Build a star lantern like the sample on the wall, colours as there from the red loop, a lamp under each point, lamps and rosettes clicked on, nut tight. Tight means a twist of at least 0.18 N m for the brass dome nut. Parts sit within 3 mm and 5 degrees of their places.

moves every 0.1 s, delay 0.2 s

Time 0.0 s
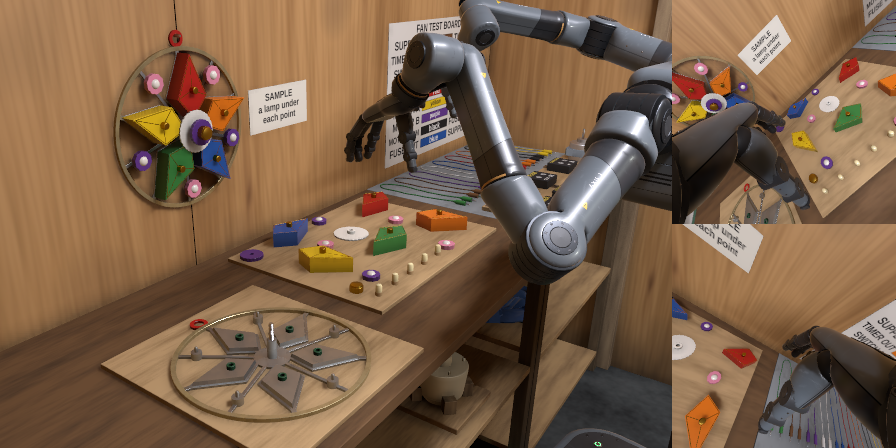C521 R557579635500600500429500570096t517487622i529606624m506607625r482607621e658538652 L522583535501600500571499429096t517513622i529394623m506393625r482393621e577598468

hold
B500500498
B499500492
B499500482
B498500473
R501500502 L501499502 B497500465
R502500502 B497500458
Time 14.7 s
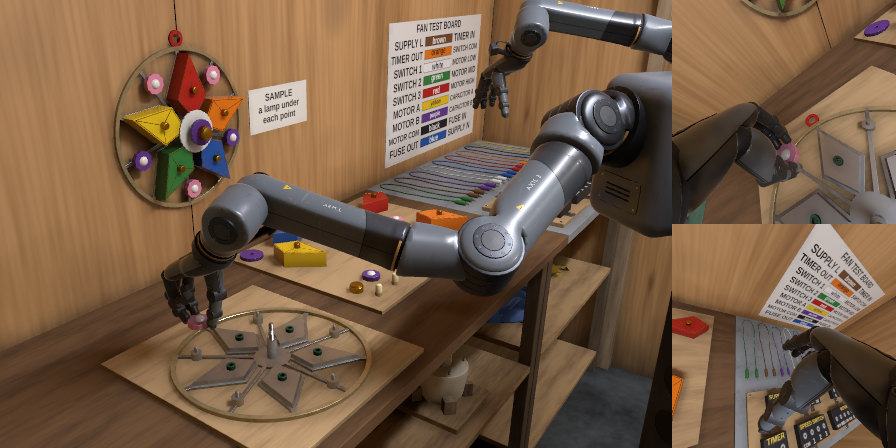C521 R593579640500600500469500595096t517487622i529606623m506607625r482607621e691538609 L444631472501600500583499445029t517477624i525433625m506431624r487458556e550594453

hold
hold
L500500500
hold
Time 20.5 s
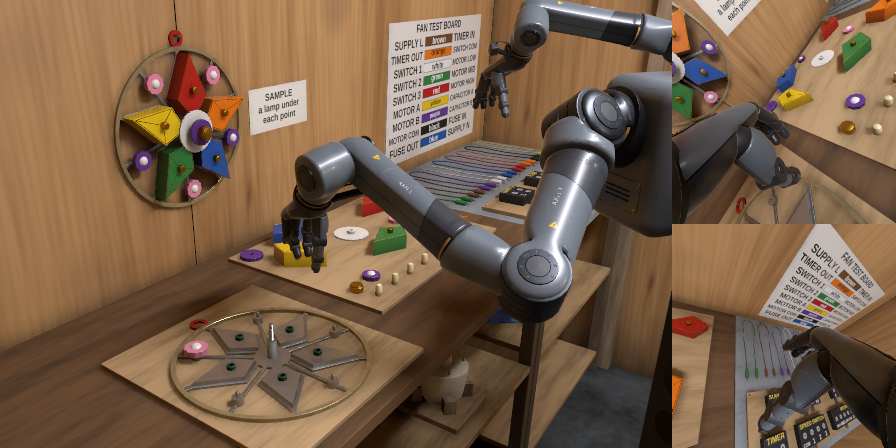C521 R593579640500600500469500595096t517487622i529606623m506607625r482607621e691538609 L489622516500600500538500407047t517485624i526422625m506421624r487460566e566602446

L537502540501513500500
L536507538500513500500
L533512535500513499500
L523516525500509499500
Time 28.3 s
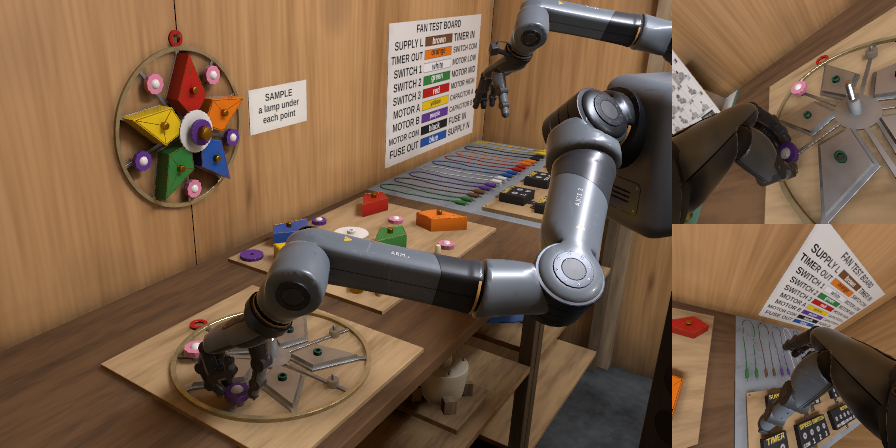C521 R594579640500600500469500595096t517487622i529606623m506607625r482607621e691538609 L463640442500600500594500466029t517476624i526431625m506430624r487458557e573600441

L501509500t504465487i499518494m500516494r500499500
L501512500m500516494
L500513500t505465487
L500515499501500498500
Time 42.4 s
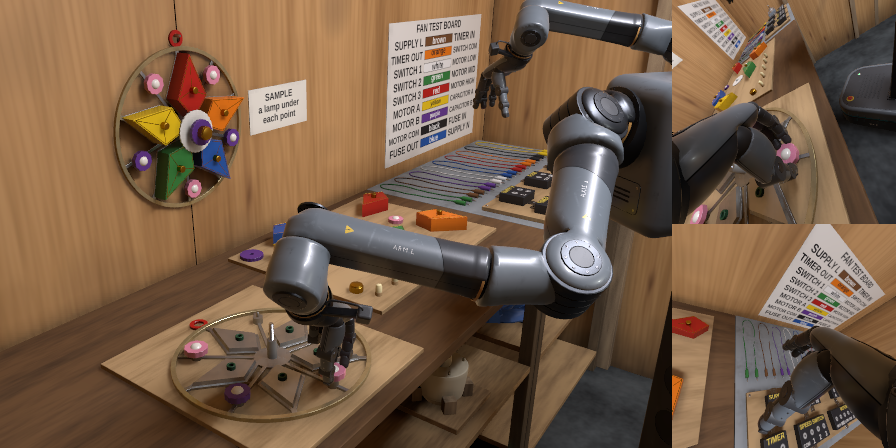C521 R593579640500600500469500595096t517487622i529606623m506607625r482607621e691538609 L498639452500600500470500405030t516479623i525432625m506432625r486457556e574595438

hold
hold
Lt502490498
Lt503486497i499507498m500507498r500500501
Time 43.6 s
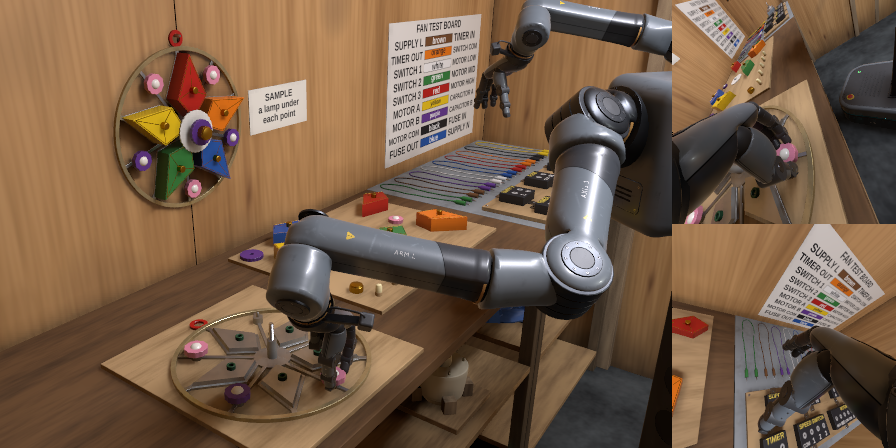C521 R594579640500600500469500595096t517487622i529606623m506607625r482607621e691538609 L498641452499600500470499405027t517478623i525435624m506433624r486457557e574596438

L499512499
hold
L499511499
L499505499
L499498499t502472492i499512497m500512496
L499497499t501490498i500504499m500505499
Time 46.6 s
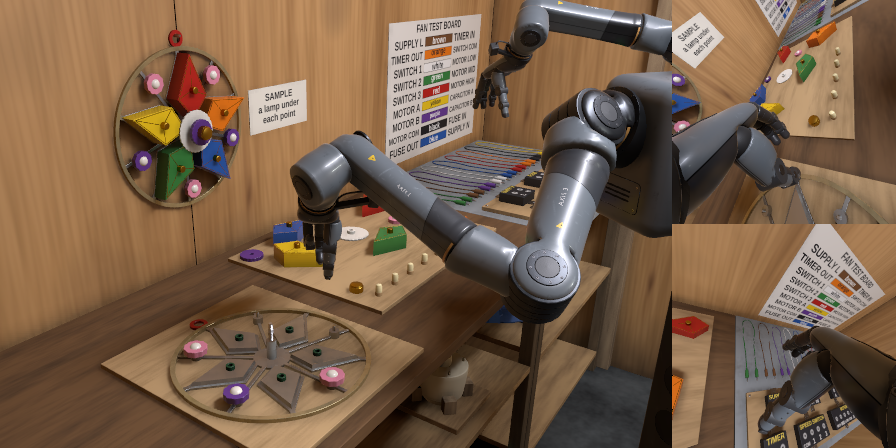C521 R593579640500600500469500595096t517487622i529606623m506607625r482607621e691538609 L495623511501600499508499400047t517485623i526422625m506422625r487460566e566601446

L495499553501492501500
L495499553500492501500
L495500553500491501500
L494500554501490501500
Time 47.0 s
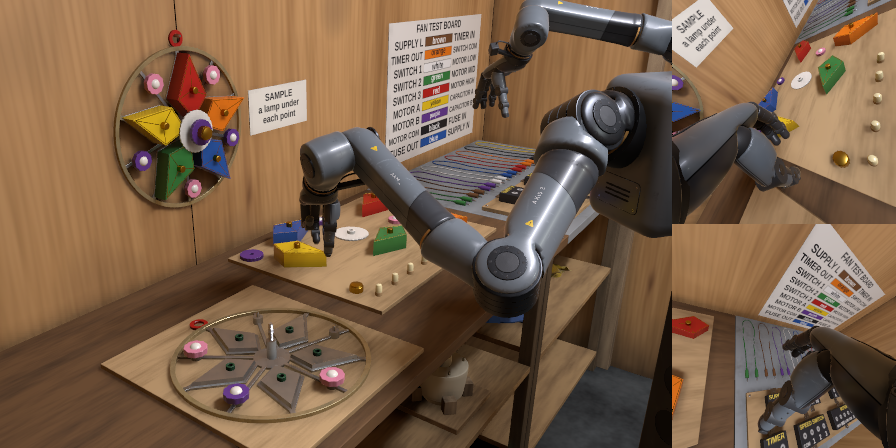C521 R593579640500600500469500595096t517487622i529606623m506607625r482607621e691538609 L493622535501600500521499402047t517485623i526422625m506422625r487460566e557603453

L494500554501491500500
L495500554500491500500
L495500553500491501500
L495500553500491501500
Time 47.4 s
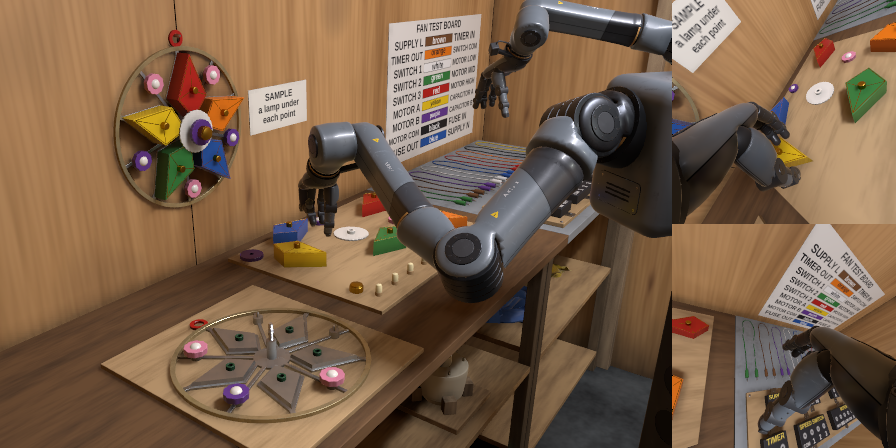C521 R594579640500600500469500595096t517487622i529606623m506607625r482607621e691538609 L492622558501600500534499406047t517485623i526422625m506422625r487460566e546603466

L495500554500491501500
L495500554500491501500
L494500553500491501500
L494501553501491501500
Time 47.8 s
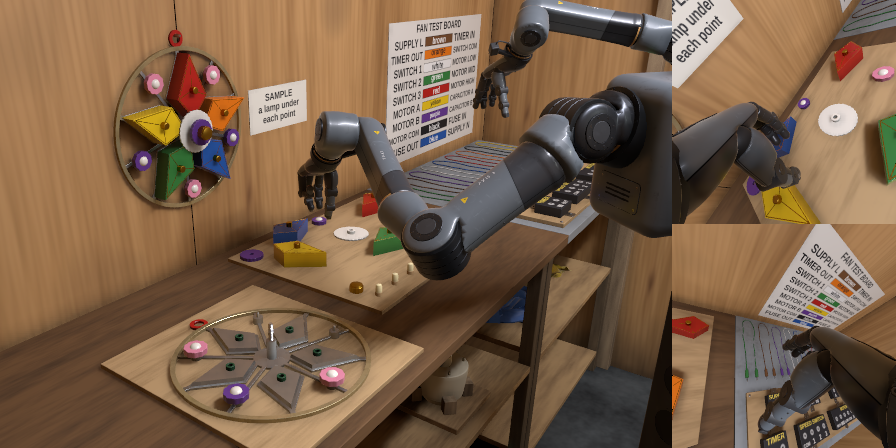C521 R593579640500600500469500595096t517487622i529606623m506607625r482607621e691538609 L491622582501600499547499412047t517485623i526422625m506422625r487460566e537601483

L495503554501491501500
L496506552500491500500
L496512547500492500500
L496517539500493501500
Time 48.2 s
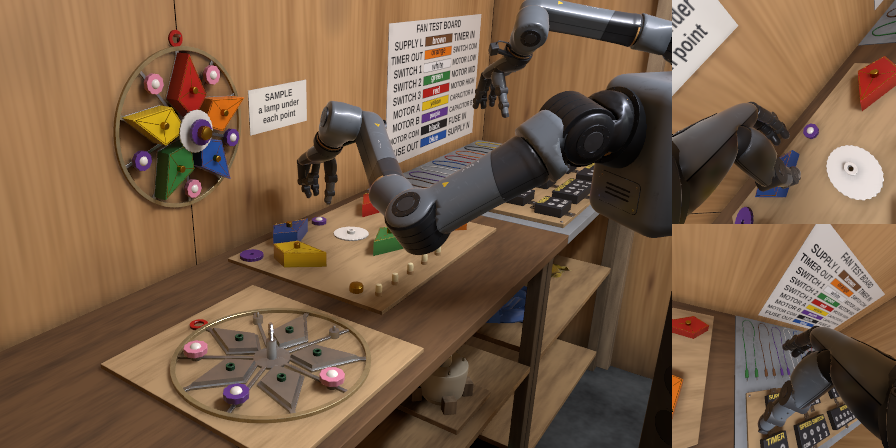C521 R593579640500600500469500595096t517487622i529606623m506607625r482607621e691538609 L489623602501600500557499418047t517485623i526422625m506422625r487460566e533600504

L498519523500495501500
L499516509
L499510502
hold
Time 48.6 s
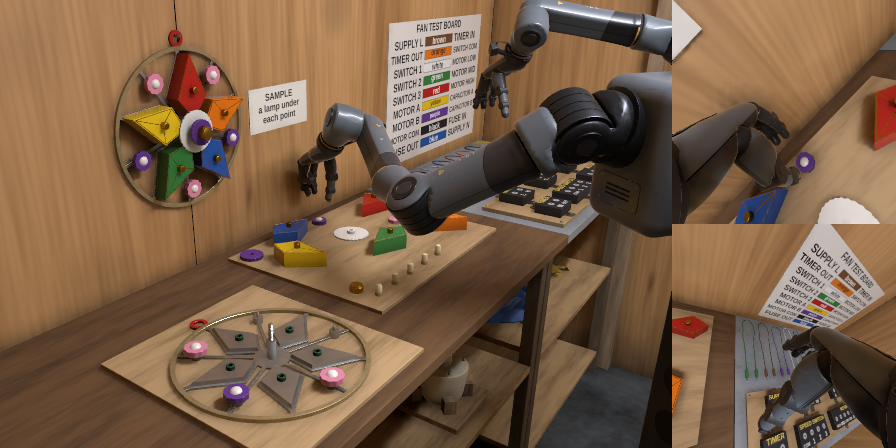C521 R594579641500600500469500595096t517487622i529606623m506607625r482607621e691538609 L489629622501600499566499425047t517485623i526422625m506422625r487460566e535599521

hold
hold
hold
hold
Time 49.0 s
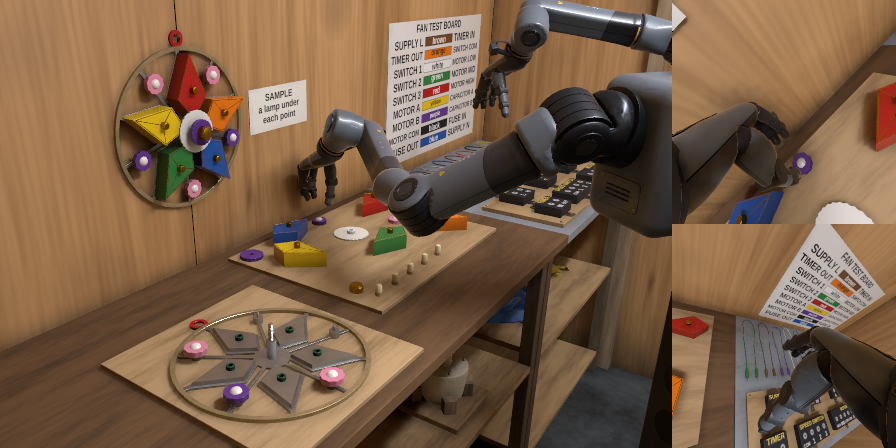C521 R593579640500600500469500595096t517487622i529606623m506607625r482607621e691538609 L488631622501600500567499426047t517485623i526422625m506422625r487460566e536600522

hold
L500507500
L500514500
L500521499
L500523499
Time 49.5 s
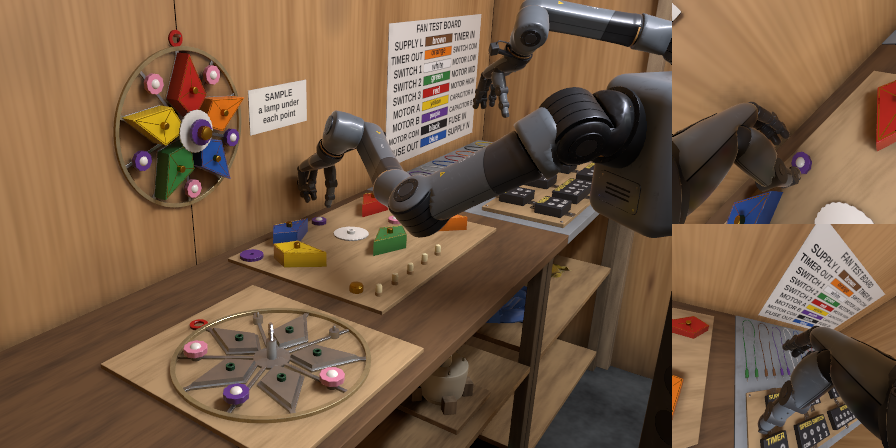C521 R594579640500600500469500595096t517487622i529606623m506607625r482607621e691538609 L488634622501600500567499426047t517485623i526422625m506422625r487460566e536600522

L500522500
L501517500t499497501i500503500m500503500
L501510500t499495501i500505500m500505500
L500504500i500505500m500505500
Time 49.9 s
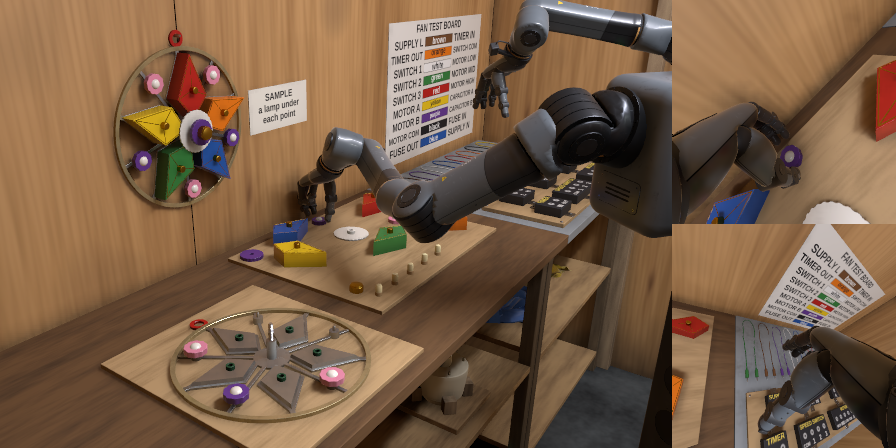C521 R593579640500600500469500595096t517487622i529606623m506607625r482607621e691538609 L488643622501600499567499425046t517485623i526422625m506422625r487460566e538603521

Lt500495500i499505500m500505500
Lt500494500i499505500m500506500
Li499505500m500506500
Lt500494500i499506500m500506500
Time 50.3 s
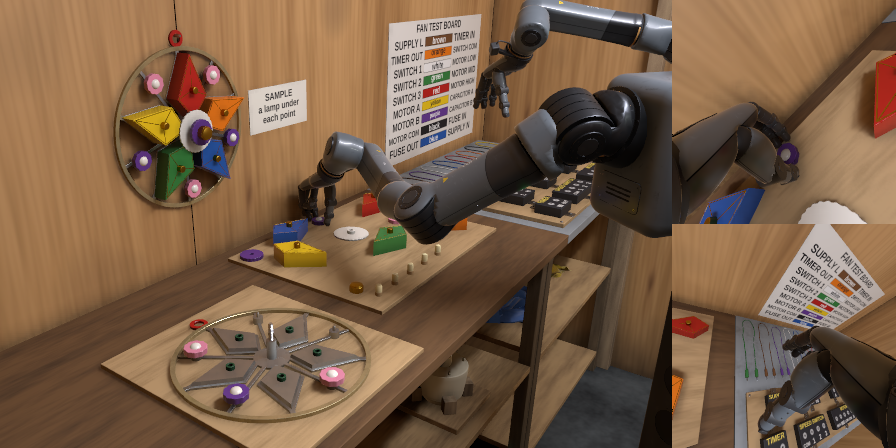C521 R594579640500600500469500595096t517487622i529606623m506607625r482607621e691538609 L488644622501600500567499425036t516481624i526428625m506428625r487460566e539604521

Lt500498500i499506500m500500499
Lt500498499i499506500
Lt501493498i500502499m500504499
Lt501488498i500503499m500506499r500500498
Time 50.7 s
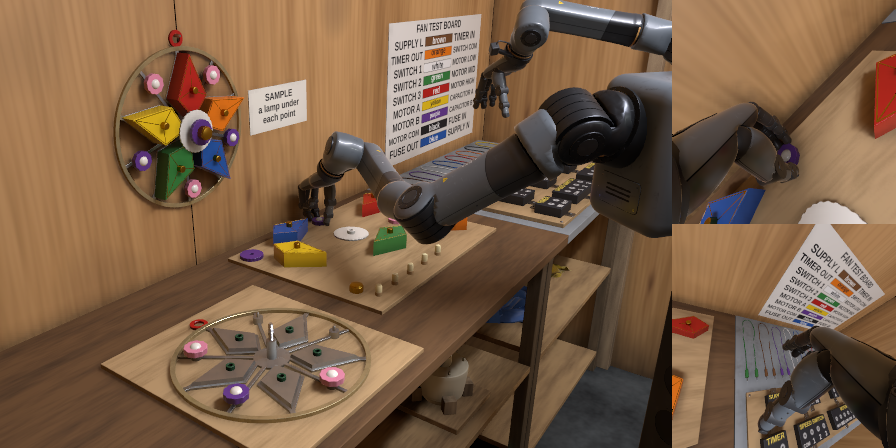C521 R594579640500600500469500595096t517487622i529606623m506607625r482607621e691538609 L488644622501600500567499425031t516480625i525433625m506431625r487460566e539604521

Lt501485497i500504498m500507498r500500497
Lm500506498
L500499499i500505498r500500497
L500489499r500500497
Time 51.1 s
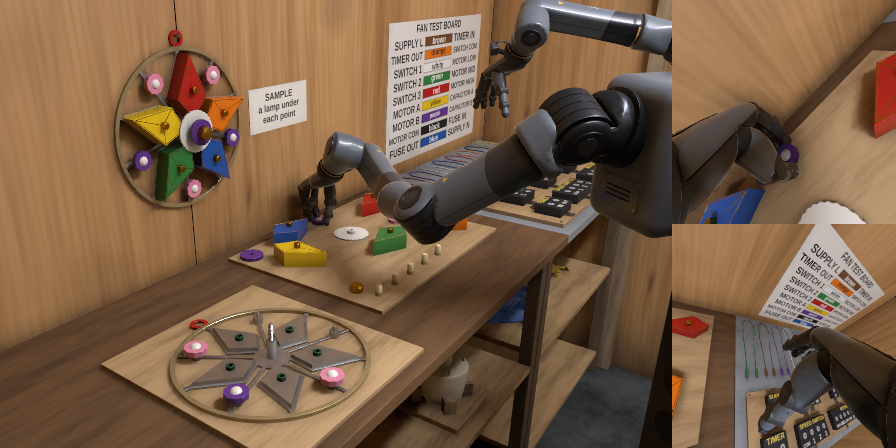C521 R594579640500600500469500595096t517487622i529606623m506607625r482607621e691538609 L488644622500600500567499425029t517478624i525433625m506432625r487460564e539604521

L500475498t501489498i500505499
L501462490t501491499i500504500m500505499r500500497
L502458479
L503465465t500490498i500504499m500506498r500499497
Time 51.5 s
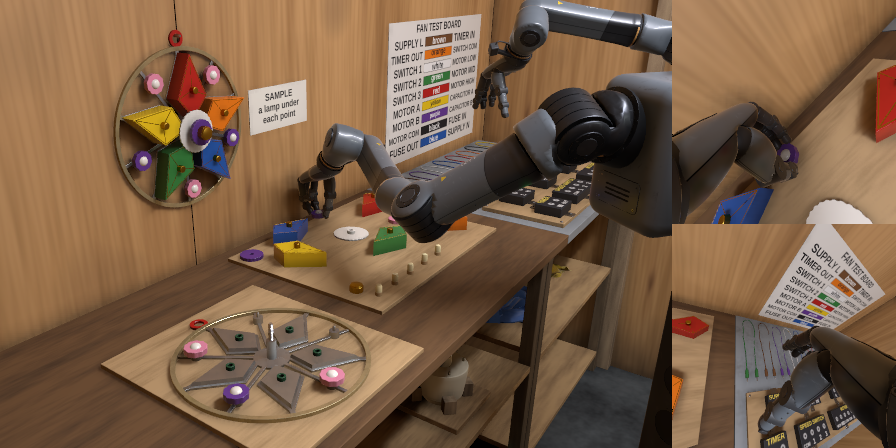C521 R593579640500600500469500595096t517487622i529606623m506607625r482607621e691538609 L488637621500600500567499426029t517478624i525433624m506432625r487460561e538603521

L505478453t500489498i500505499
L506489446t500487498m500507498
L506496444500501500500r500499499
L506499444t501487497i500505498
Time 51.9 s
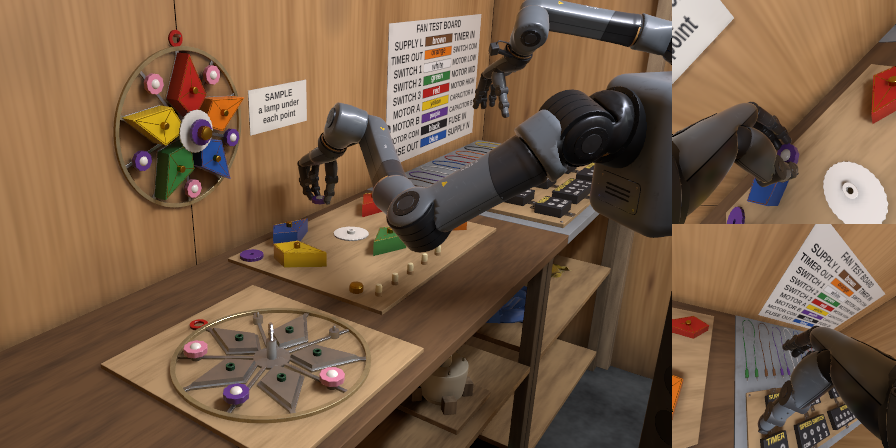C521 R593579640500600500469500595096t517487622i529606623m506607625r482607621e691538609 L490625605500600500567500425029t516478624i525433625m506432625r487459558e534602508

L506500444499501499500r500499499
L506500444m500508497e516500452
L506501444
L506501444
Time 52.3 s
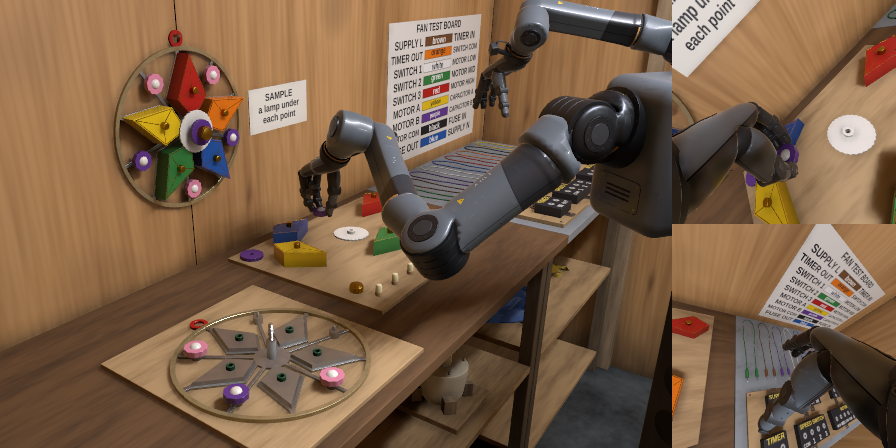C521 R593579640500600500469500595096t517487622i529606623m506607625r482607621e691538609 L491624584500600501566501425029t516477624i525433624m506432625r487458557e538604485

L506501444499501499500
L506501444
L506501444
L506501444500501500500
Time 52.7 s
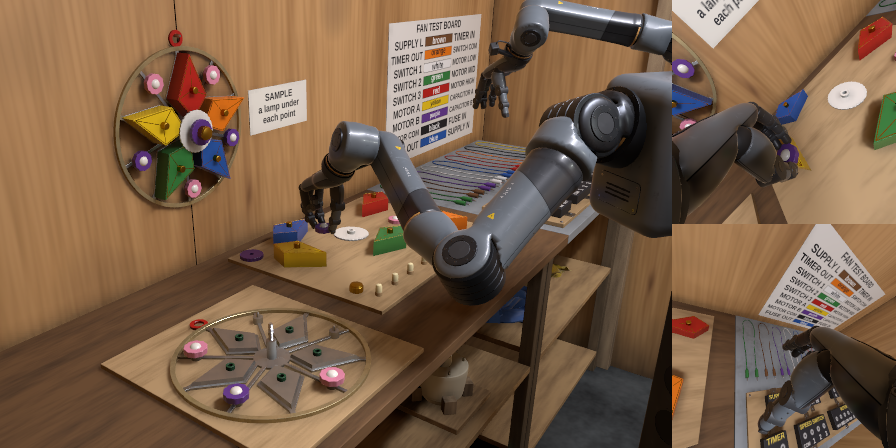C521 R594579640500600500469500595096t517487622i529606623m506607625r482607621e691538609 L493624557500600500565500424028t516478624i525433624m506432625r486457556e548605465

L506501444
L506501444
L507500444
L507500444499501499500
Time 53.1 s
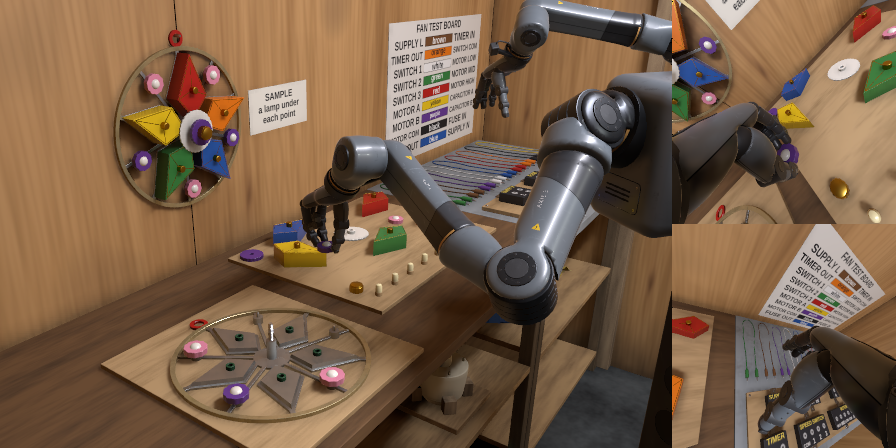C521 R594579640500600500469500595096t517487622i529606623m506607625r482607621e691538609 L495624536500600501564501423028t516478624i525433624m506432625r486457556e563604450

L506501445
L506504445e534499491
L506508447t501489498i500504499e532507499
L506517453500501500500t501488498i500505499e528506501
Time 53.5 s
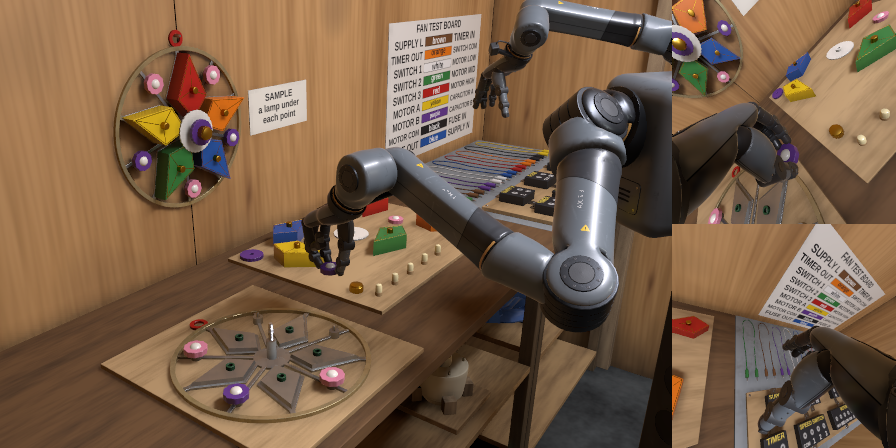C521 R594579640500600500469500595096t517487622i529606623m506607625r482607621e691538609 L497624508500600500563500422028t516478624i525433624m506432625r486457556e579601440

L505525462t500489498i500504499e523503501
L503525476t500490499i500504500m500506498
L501520490499500499500t500491499i500503500
L500512498
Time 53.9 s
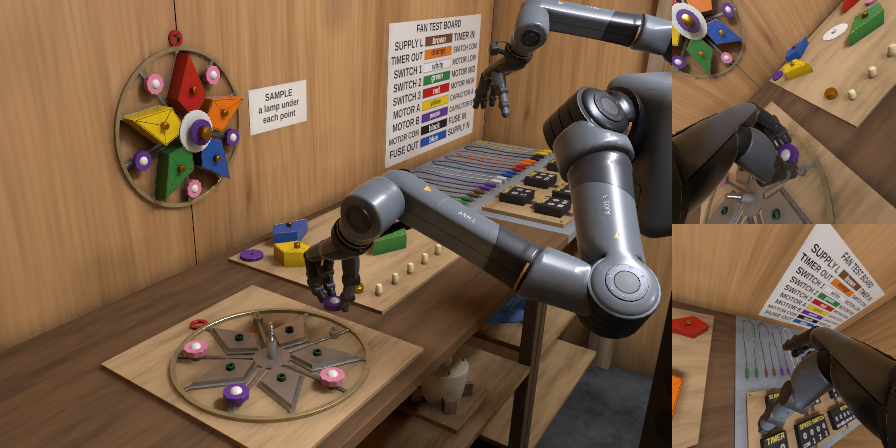C521 R594579640500600500469500595096t517487622i529606623m506607625r482607621e691538609 L498632489500600501563501422029t517478624i525433624m506432625r486457556e592604440

hold
hold
hold
hold
hold
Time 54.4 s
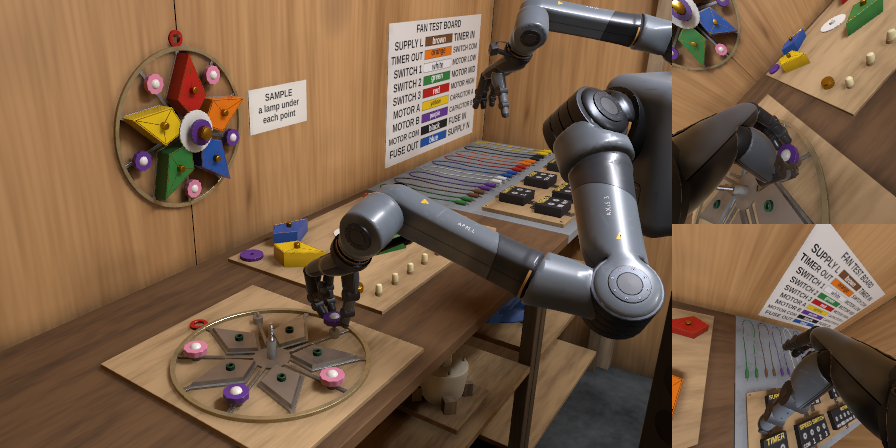C521 R593579640500600500469500595096t517487622i529606623m506607625r482607621e691538609 L498636488501600500562499422029t516478624i525433625m506432625r486457556e594604440

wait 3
L500502499500500501500
L500505499
L500507500
L500507500501500500500
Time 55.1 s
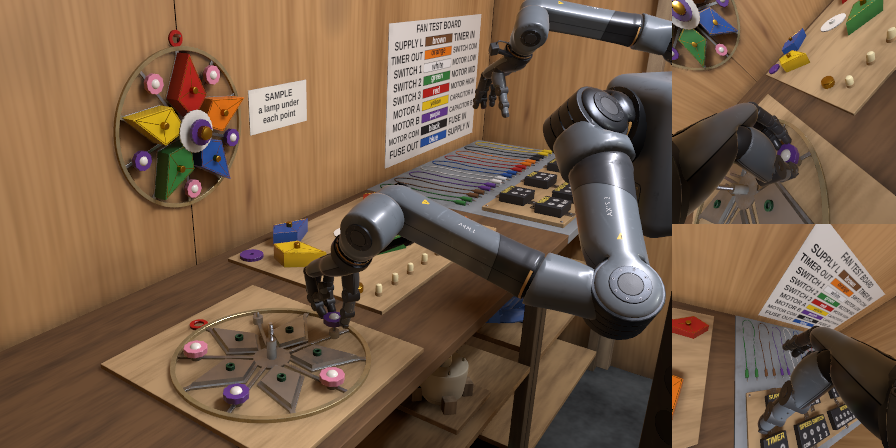C521 R594579640500600500469500595096t517487622i529606623m506607625r482607621e691538609 L498637488500600500562500422029t516478624i525433625m506432625r486457556e594605440

L500506500
L500506500
hold
hold
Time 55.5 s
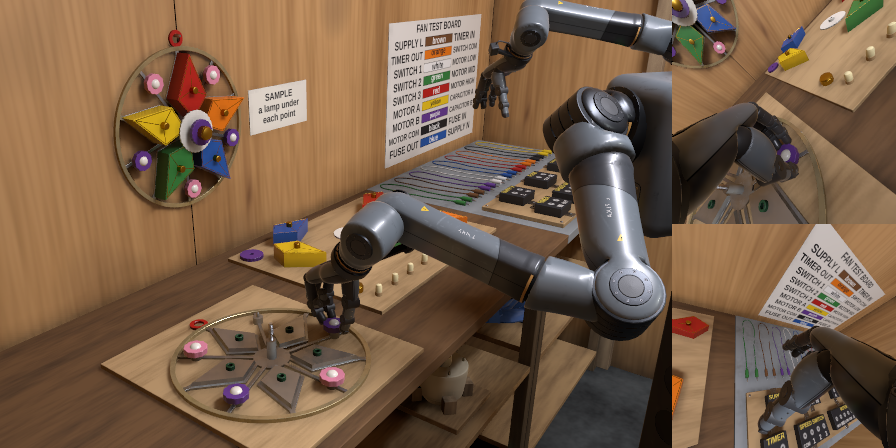C521 R593579640500600500469500595096t517487622i529606623m506607625r482607621e691538609 L498639488500600501562501422029t516478624i525433625m506432625r486457556e595605441

hold
L500503500t501488498i500504499m500507498r500500501
L500506500t501479495i499508498m500511496r500500502
L500509500t502471491i499513496m500515494r500500501
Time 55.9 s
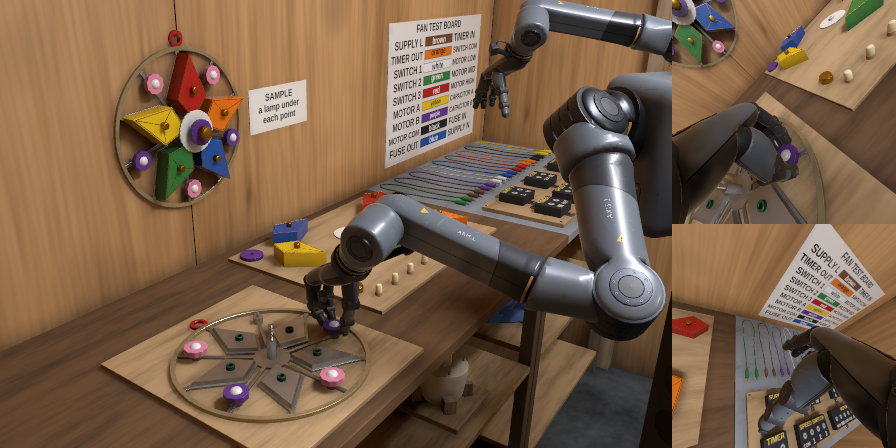C521 R594579640500600500469500595096t517487622i529606623m506607625r482607621e691538609 L498640488500600501562501422029t516478624i525433625m506432625r486457556e595606441

L500512500t503467489i499514496m500517493
L500513500t504464487i499515495m500518492r500500499
L500514500500500499500t505462485i499516494m500518493
hold
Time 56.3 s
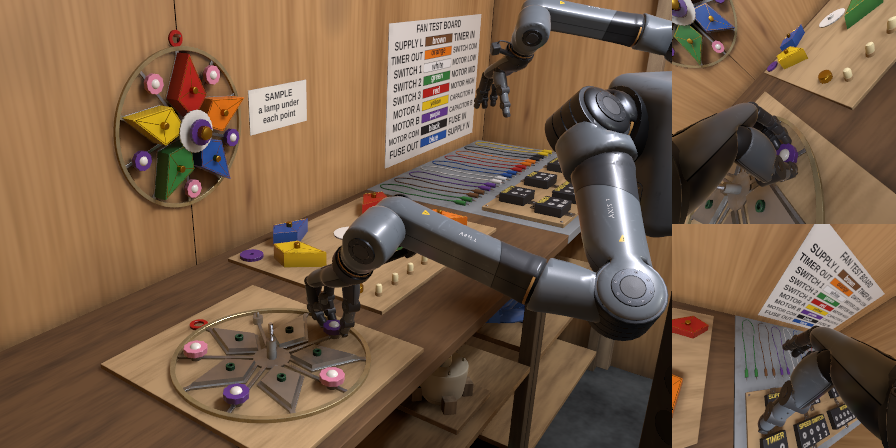C521 R594579640500600500469500595096t517487622i529606623m506607625r482607621e691538609 L498641488499600501562501422027t516477624i525435624m506433624r486458558e595606442

L499513500m500517494
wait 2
L499505499
L499499499t503471491i499512497m500513496
L499497500t501490498i500504499m500505498
